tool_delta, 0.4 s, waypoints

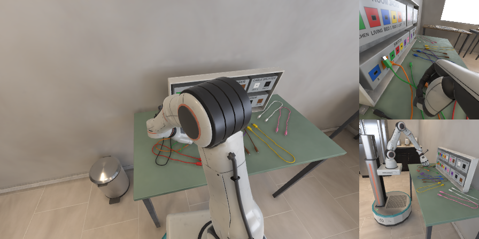R 27 687 580, -4 89 46, 100 0 8, 0, tips 25 60 154, 27 74 155, 9 64 89, -14 60 80, -31 59 72. Base. Camera 731, 0 70 72, 100 0 0

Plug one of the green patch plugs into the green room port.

R510500469500500500501t506532478i507470478m500500500r500502499l501500500 B500500500
